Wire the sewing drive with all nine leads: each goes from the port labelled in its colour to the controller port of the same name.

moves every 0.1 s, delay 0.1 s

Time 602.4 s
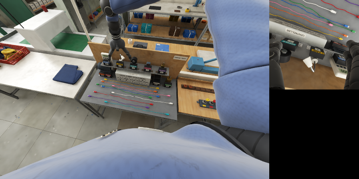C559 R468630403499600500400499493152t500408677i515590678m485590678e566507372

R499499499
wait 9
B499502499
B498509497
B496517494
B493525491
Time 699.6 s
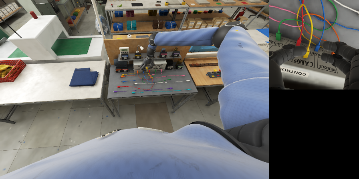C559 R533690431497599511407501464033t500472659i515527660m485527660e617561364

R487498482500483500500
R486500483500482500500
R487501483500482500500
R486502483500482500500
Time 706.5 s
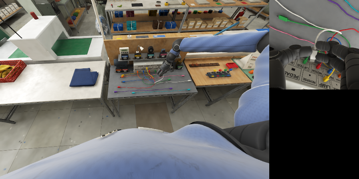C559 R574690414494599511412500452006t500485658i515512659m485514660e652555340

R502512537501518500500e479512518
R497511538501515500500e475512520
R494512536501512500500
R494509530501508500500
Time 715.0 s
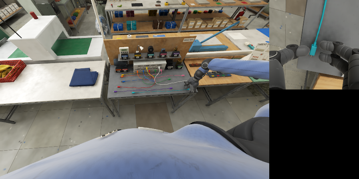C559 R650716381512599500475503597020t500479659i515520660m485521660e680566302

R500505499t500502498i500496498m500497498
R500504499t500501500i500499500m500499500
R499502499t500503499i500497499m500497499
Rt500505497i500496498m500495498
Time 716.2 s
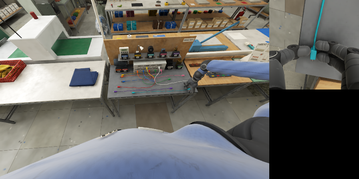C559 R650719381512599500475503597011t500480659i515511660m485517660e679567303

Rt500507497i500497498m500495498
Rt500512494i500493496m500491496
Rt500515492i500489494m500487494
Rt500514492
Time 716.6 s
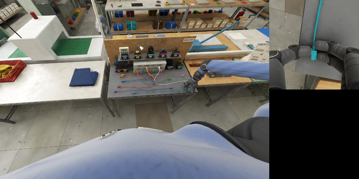C559 R650719381512599500475503597007t500483658i515510659m485516660e679567303

Ri500488494
Rt500514492
Rm500488494
hold
R498492499
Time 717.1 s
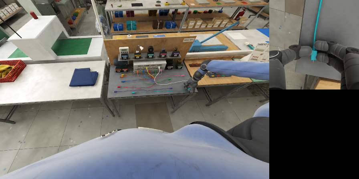C559 R650719381512599500475503597005t500484658i515509660m485515659e679567303

R496482499501498500500
R489472501501495500500
R478467504500491500500e499487505
R466466508499488500500e495490512
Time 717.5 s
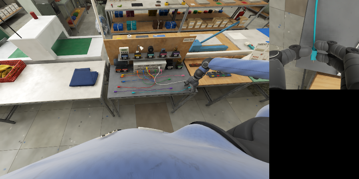C559 R646711382511599502470501595005t500484658i515509660m485515659e680565300

R458470510499486500500e493494515
R454475509500486500500e490496519
R452478509500486500500e488497522
R451481509499486501500e486499524
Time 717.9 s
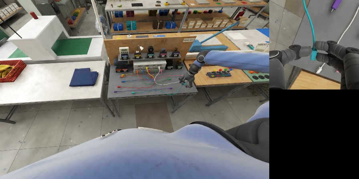C559 R628699386511599504451501587005t500484658i515509660m485515659e678561306

R451483509499486501500e484499526
R450486510500486501500e482497528
R449488511500486501500
R449488512500486500500
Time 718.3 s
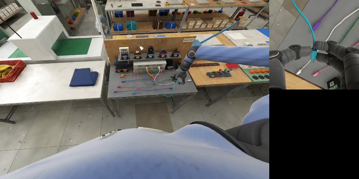C559 R606692391508599506433501574005t500484658i515509660m485515659e671559318

R449490511499486500500
R449491512499487501500e473500532
R450493512500487501500e473500530
R450493513500486501500e471500530
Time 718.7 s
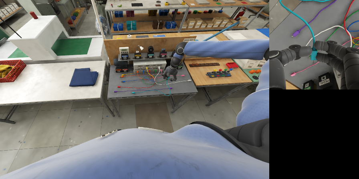C559 R584689396506600507419501558005t500484658i515509660m485515659e660559332

R449494514500486501500
R449496515500486501500
R450498516500486501500
R451498517500486501500e462501529
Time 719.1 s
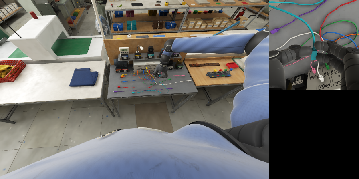C559 R562687403504600507408501539005t500484658i515509660m485515659e646560345

R451499518500486500500
R451501520500486500500
R453504521500486501500
R455506524500486501500
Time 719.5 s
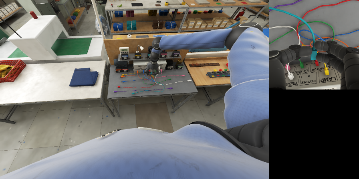C559 R541688412502600507402501519005t500484658i515509660m485515659e629560358

R457509526500486500500e455506522
R461512529500487500500e455506520
R467515533501489501500e459510516
R477515531501492500500
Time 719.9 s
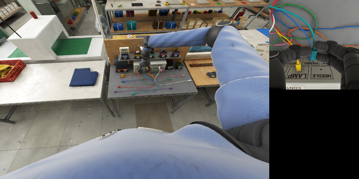C559 R523694424500600506400500498005t500484658i515509660m485515659e609563367

R487511526
R495507516
R499502506501500501500
hold
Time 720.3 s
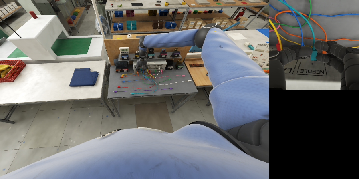C559 R518699434500600506400500493005t500484658i515509660m485515659e598566371

hold
R499498499
R499499500
R499499501500501499500
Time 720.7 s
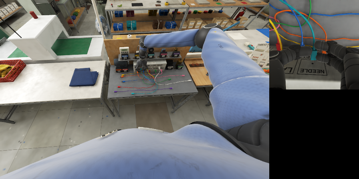C559 R518699434499600506400500493005t500484658i515509660m485515659e598567371

R499499503500502499500
R499499505
R500498505
R499498505
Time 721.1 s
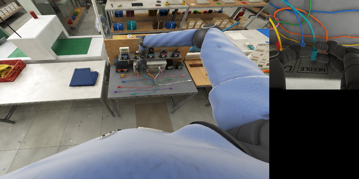C559 R518699436500600506400500494005t500484658i515509660m485515659e597567371

R499498505
hold
hold
R499498503t500517490i500486492m500486493
R499498506t500520487i500483490m500483491
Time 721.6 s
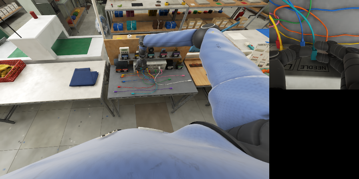C559 R518699438500600506400500494005t500484658i515509660m485515660e596567372

R499498507t500521486m500482490
R498498508i500482489
Rt500521486
hold
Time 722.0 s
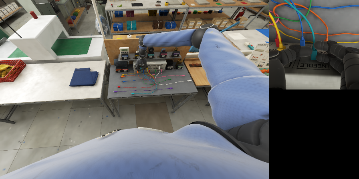C559 R518699439500600506400500494005t500484658i515509659m485514659e594567372

hold
R499498502
R499498500
R499498499t500515490i500490493m500488493
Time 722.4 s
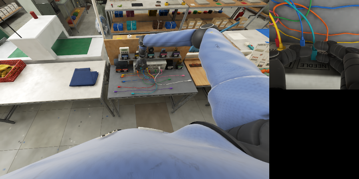C559 R518699439500600507400500494005t500484658i515509659m485515659e595567372

Rt500502497i500503498m500499498
Rt500493500i500512500m500507500
Rt500491501i500514501m500508501
Rt500491502m500508501
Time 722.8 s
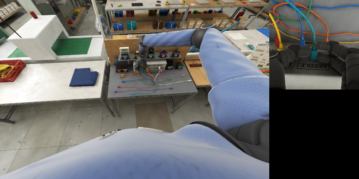C559 R518699439500600507400500494013t500481658i515515659m485518659e595567372

R499498499501500500500t500496501i500505501m500506501
Ri500501500m500505501
Rt500501500
hold
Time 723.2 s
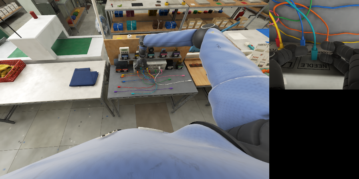C559 R518699439500600507400500494026t500475659i515523660m485524660e596567372

hold
Rm500500501
hold
R499497498t500496499i500504500m500504500
R498488494500499500500m500505500
R497478489500497500500e504487501
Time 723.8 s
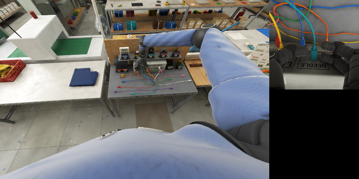C559 R518698438500600507400500494029t500474659i515525660m485526661e596567371

R493477482500491499500m500500499
R487483475500486499500
R481488472500483500500
R478491472500481500500t500500501m500499500
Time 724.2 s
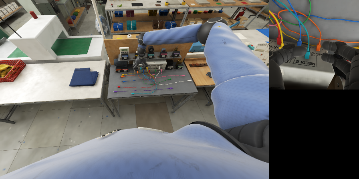C559 R514690430499600508402501478033t500472658i515527660m485528660e599561371

R475494472500481500500
R473496473500481500500
R473498474500481499500e487495504
R473499474500481500500e484496505
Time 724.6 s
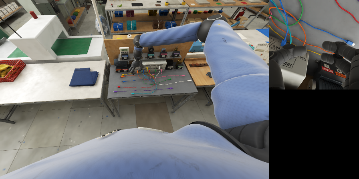C559 R503688418497600508413501450033t500472659i515527660m485527660e597558372

R472499475500482500500
R473501475500482500500
R473502475500481500500
R472503475500481500500
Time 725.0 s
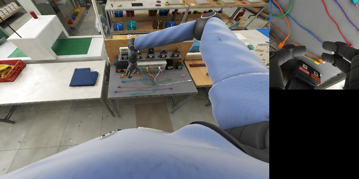C559 R491689408495600508431502428033t500472659i515527660m485527660e590556374

R471504476500482501500e481501504
R470504476500482501500
R472505477500482500500
R472506476500481500500
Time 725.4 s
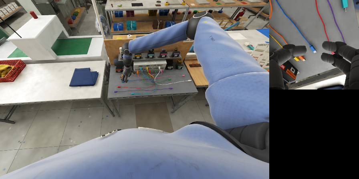C559 R478691397492600506454502411033t500472659i515527660m485527660e582556376

R472507477500481501500
R472508478500481501500
R472509478501481501500e476505502
R472510479501482501500e473504502
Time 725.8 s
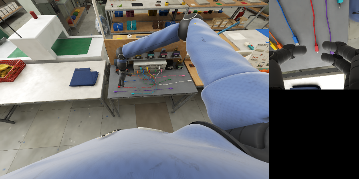C559 R466695387490599504483502402033t500472659i515527660m485527660e571559377

R473513479500482500500
R473515480500481500500
R475518482500481501500
R478521485500483501500
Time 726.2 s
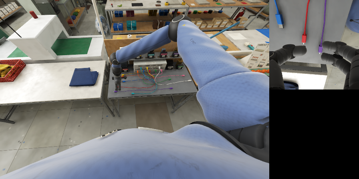C559 R454701379489599501512503401033t500472659i515527660m485527660e559560378

R484520489500486501500
R492516494500489500500
R496508497500494500500
hold
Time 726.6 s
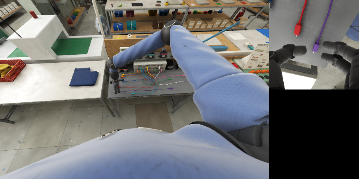C559 R449710375489599499531502405033t500472659i515527660m485527660e551565377

R500499499
hold
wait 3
R500500499
hold
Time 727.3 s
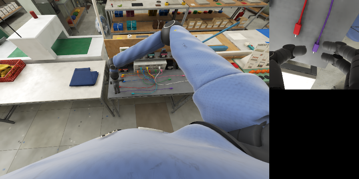C559 R449710375488599499531502405033t500472659i515527660m485527660e551566377

hold
hold
R498505496500502500500t500505500i500495500m500495500
R497511494500504500500
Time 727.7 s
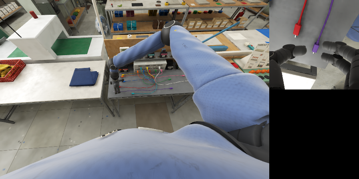C559 R449710375488599499531502405033t500472659i515527660m485527660e551566377

R498512495501504500500i500495500m500495500
R499509497501503500500t500503500i500495500m500495500e498506499
R499508497i500496500m500495500
R499507498t500503499
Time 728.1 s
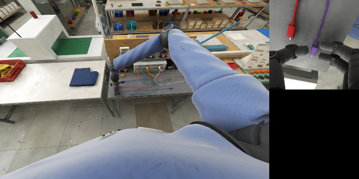C559 R449716373488599500526503403021t500477659i515520660m485521660e550570377

R499506498t500500499m500499500
R499505499t500504497i500495498m500496498
Rt500501500i500499500m500499500
R499500499t500504499i500496499m500496499
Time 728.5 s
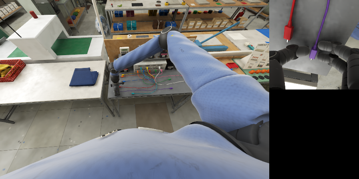C559 R448719373488599500526503403014t500480657i515517659m485517659e549572376

Rt500500501i500500501m500500501
Rt500505499i500496499m500496499
Rt500504501i500496501m500496501
hold
Rt500502500i500498500m500499500
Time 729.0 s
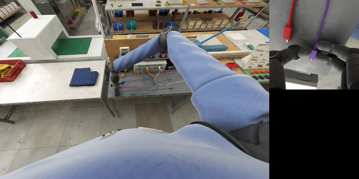C559 R448719373488599500526503403009t500483658i515514660m485514659e549572376

Rt500508495i500493496m500493496
Rt500514492i500489494m500489494
Rt500515491i500488493m500488493
Rt500514492m500488494
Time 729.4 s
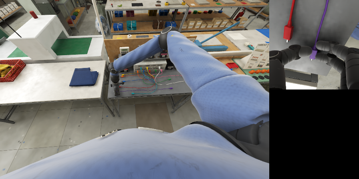C559 R448719373488599500526503403007t500484658i515513660m485514660e549572376

Rt500514492
hold
Ri500489494
hold
R499497499
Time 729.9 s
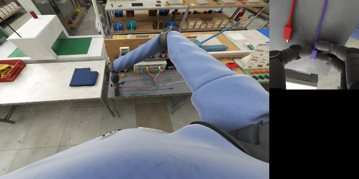C559 R448719373488599500526503403006t500485658i515512660m485514660e549572376

R500488500500501500500
R503478501500504500500
R512471503500509500500
R523469507500513500500
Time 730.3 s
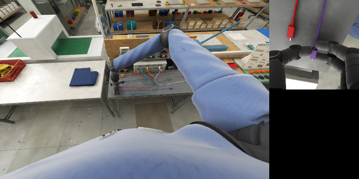C559 R449714373488599500523503403006t500485658i515512660m485514660e551569377

R533471511499516500500e540484501
R540475512499517500500e545486499
R543478514500518500500e545486498
R543482515500518500500e545490496
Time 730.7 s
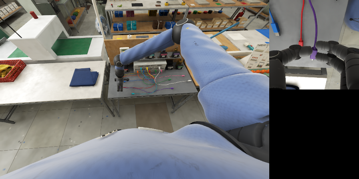C559 R463703378488599503500503400006t500485658i515512660m485514660e568563377

R543484515499518500500e547494493
R545485516499518500500e544491492
R545488516500518500500
R545489517500518500500
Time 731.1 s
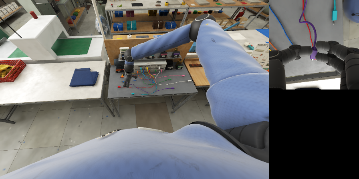C559 R483695385488599505472502404006t500485658i515512659m485514660e588557375

R545489518500518500500
R544491518500518500500e537495487
R544492520500518500500e536495486
R544493521500518500500e533496486
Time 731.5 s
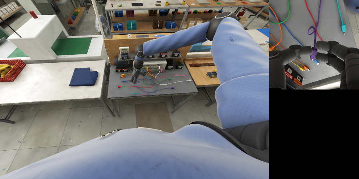C559 R503690394489599509446501416006t500485658i515512659m485514660e607555369

R545495521500518500500
R544496521500518500500
R543496523500518500500
R542499524500517500500e521501488
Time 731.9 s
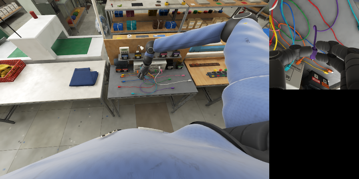C559 R523688404491599511425501434006t500485658i515512659m485514660e622553362

R540501527500517500500
R539503529500518500500
R536506531500518500500
R533509534501518499500
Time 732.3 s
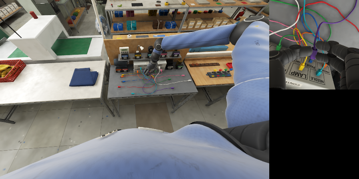C559 R542689416494599512410500456006t500485658i515512659m485514660e630555357

R526513535501516499500e494510503
R518516534501512500500e490511505
R509513529501507500500
R504509521
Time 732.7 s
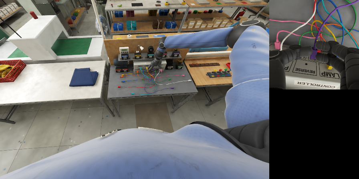C559 R554696432497599513402499479006t500485658i515512659m485514660e629559358

R500504511
hold
hold
hold
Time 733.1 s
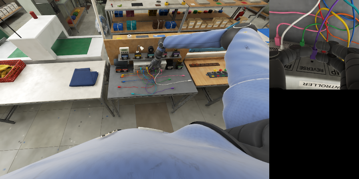C559 R555699438497599513402500481006t500485658i515512659m485514660e626561359

hold
hold
hold
R498499501500502500500
R497499503499504499500
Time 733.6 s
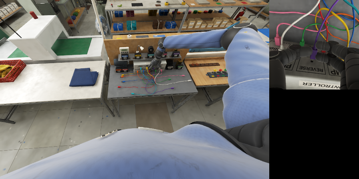C559 R555699438497599513402500481006t500485658i515512659m485514660e626561359

R498499504
R499498504
R499498503
R499498503
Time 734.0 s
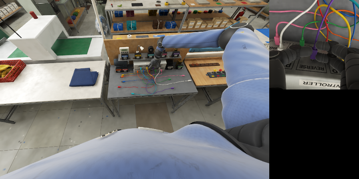C559 R555699440498599512401500484006t500485658i515512659m485514660e624562361

hold
R499498502
hold
hold
R499498504t500517490i500487493m500485492
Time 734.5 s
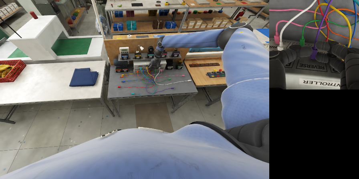C559 R555699441498599512401500484006t500485658i515512659m485514660e623562361

R498498506t500520487i500484491m500482490
R498498507t500521486i500483490m500481489
R498498507
R498498506
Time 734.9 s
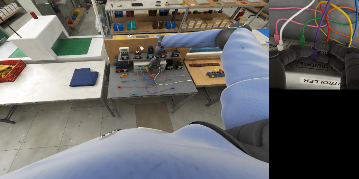C559 R555699443499599512401500485005t500485658i515511659m485514660e622562362

hold
hold
R499498503
R499498500
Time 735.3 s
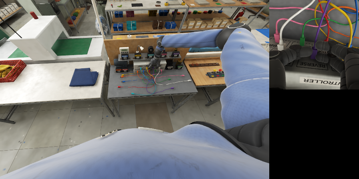C559 R555699443499599512401501485005t500485658i515511659m485514660e622563362

Rt500514490i500490494m500487493
Rt500502497i500502498m500499497
R498498500500500500500t500492500i500510501m500507500
Rt500491501i500512502m500509501
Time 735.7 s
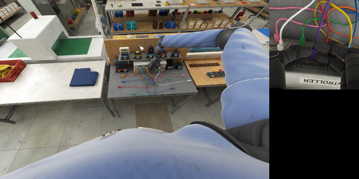C559 R555699442498599512401500485007t500484658i515513658m485515659e622562361

Rt500490502i500510502m500509501
Rt500496501i500504501
hold
Rt500501500m500501500
